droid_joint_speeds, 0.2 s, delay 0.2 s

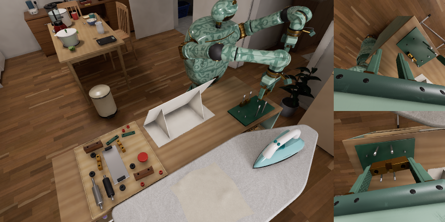R joints 126 6 -114 50 -95 111 -5, 628 -88 192, 0 -1 -100, 13 -99 1, 79. L joints 136 27 -97 80 -108 130 41, 523 147 295, 0 -1 -100, 55 -84 1, 34. Torso joints 239. Base. Camera 1052 -903 889, -62 31 -72, 50 86 -6

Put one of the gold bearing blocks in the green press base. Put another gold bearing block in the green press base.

[-0.10, -0.05, -0.02, -0.08, 0.00, -0.05, 0.07, 0.37, 0.22, 0.19, -0.23, -0.17, -0.07, 0.19, -0.27, 0.69, 0.000, 0.000, 0.000, 0.00]
